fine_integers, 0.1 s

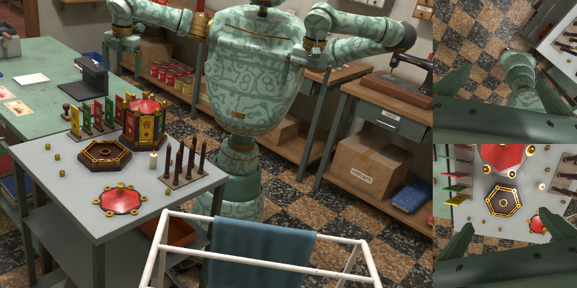R 445 -354 337, 0 0 -100, 0 100 0, 110. L 354 242 407, 0 0 -100, 0 -100 0, 110. Base. Camera 1598 360 852, -83 -25 -50, -35 93 13
44472,-35384,33738,3,-31369,42,11000,35434,24237,40750,-31408,-20,-65,11000,0,0,0

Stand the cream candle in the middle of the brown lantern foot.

44388,-35674,33686,-1,-31392,-12,11000,35344,23964,40831,-31369,-17,-72,11000,278,2214,530
